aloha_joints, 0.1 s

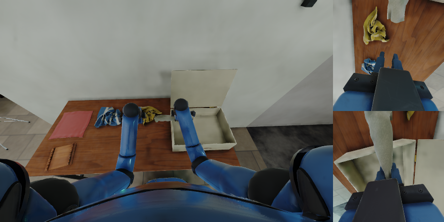R joints -17 15 107 -5 -106 -75, 542 -97 232, 27 0 -96, 96 -1 27, 19. L joints -10 9 121 -3 -108 -77, 517 152 270, 37 -1 -93, -93 -8 -37, 25. Torso joints 790. Base. Camera 105 -3 907, 60 -3 -80, -4 -100 0
[-0.174, 0.154, 2.117, -0.058, -1.893, -1.344, 0.26, -0.289, 0.257, 1.866, -0.085, -1.858, -1.310, 0.20, 0.790, 0.000, 0.000, 0.000]

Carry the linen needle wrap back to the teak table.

[-0.173, 0.153, 2.119, -0.058, -1.894, -1.344, 0.26, -0.291, 0.256, 1.868, -0.086, -1.860, -1.310, 0.10, 0.790, -0.001, 0.006, 0.000]
